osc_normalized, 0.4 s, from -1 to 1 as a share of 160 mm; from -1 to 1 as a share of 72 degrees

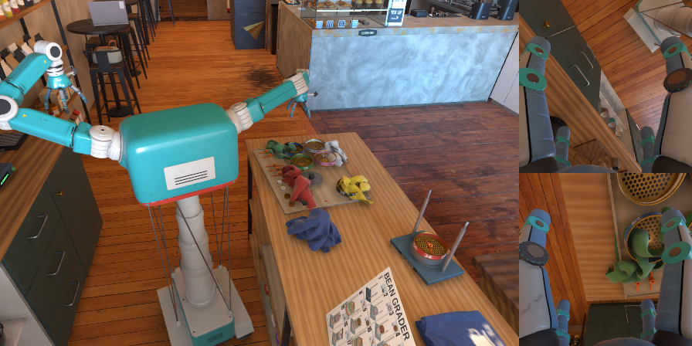R 329 -751 209, 0 1 -100, -43 90 1, 126, tips 0 -73 123, 73 0 124, 0 73 123, -73 0 123. L 333 373 462, 0 0 -100, 0 -100 0, 126, tips 0 73 123, 73 0 123, 0 -73 123, -73 0 123. Base. Camera -1179 226 1073, 73 -36 -59, -43 -90 2

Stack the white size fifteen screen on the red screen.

[-0.404, -0.255, -0.359, 0.004, -0.001, 0.026, -0.99, 0.000, 0.000, 0.000, 0.000, 0.000, 0.000, 0.000, 0.000, 0.000, 0.000, 0.000, 0.000, 0.000, 0.000, 0.000, 0.000, 0.000, 0.000, -1.00, 0.000, 0.000, 0.000, 0.000, 0.000, 0.000, 0.000, 0.000, 0.000, 0.000, 0.000, 0.000, 0.000, 0.000, 0.000]
